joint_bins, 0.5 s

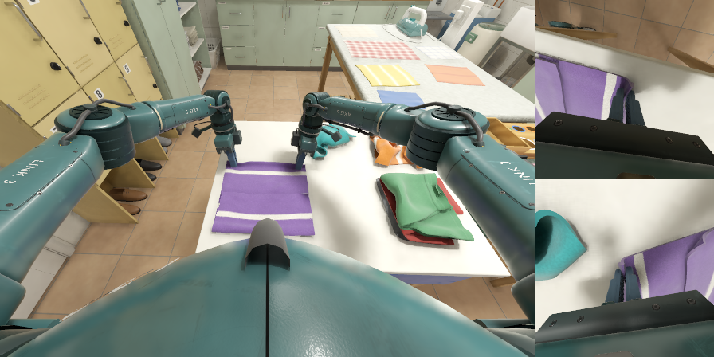R joints 79 13 -101 47 -76 78 -55, 559 -107 835, -18 13 -97, -98 5 19, 6. L joints 80 11 -103 41 -73 79 -65, 569 116 835, -19 -12 -97, 98 -6 -19, 6. Torso joints 411. Base. Head 0 52. Camera 104 0 1333, 62 0 -78, 0 -100 0

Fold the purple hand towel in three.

127 128 129 127 129 129 126 0 128 127 128 127 129 130 128 13 128 128 128 128 128 128
